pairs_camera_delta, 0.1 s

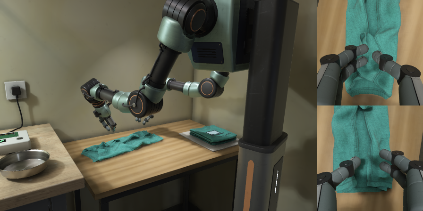R -93 81 1376, -42 90 -8, -71 -27 65, 30, tips 0 -24 146, 12 23 147, -12 23 147. L -229 108 1214, 25 77 59, 70 28 -65, 6, tips 0 12 145, 12 -11 146, -12 -11 146. Base. Camera 520, 1 -97 -24

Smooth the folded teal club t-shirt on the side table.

R: position x=+4 y=+2 z=+3 rotation rx=+0.6 ry=+1.3 rz=-1.2 grip=-10 thumb thumb_x=+0 thumb_y=+4 thumb_z=-1 index index_x=+0 index_y=-3 index_z=-1 middle middle_x=+0 middle_y=-2 middle_z=-1 | L: position x=-8 y=+4 z=-7 rotation rx=-1.2 ry=+0.2 rz=+1.4 grip=+1 thumb thumb_x=+0 thumb_y=+0 thumb_z=+0 index index_x=+0 index_y=+0 index_z=+0 middle middle_x=+0 middle_y=+0 middle_z=+0 | base forward=+0 left=+0 turn_left=+0.0
